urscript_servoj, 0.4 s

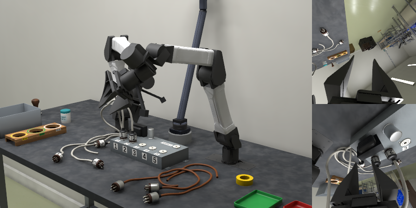R joints 68 -14 117 79 112 97, 158 -116 117, 34 -16 -93, 47 88 2, 39. L joints 12 19 60 55 52 -76, 531 130 285, 42 -72 -56, 81 2 59, 53. Camera 1539 1266 692, -71 -65 -25, -67 74 -2
servoj([1.1947, -0.2483, 2.0407, 1.3714, 1.9567, 1.6904]) # right
rq_move(123) # right
servoj([0.2044, 0.3336, 1.0557, 0.9640, 0.9095, -1.3301]) # left
rq_move(76) # left

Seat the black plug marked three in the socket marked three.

servoj([1.1579, -0.4380, 1.8595, 1.4470, 1.9164, 1.6862]) # right
servoj([0.4088, 0.5125, 0.9727, 1.0590, 1.1032, -1.1385]) # left
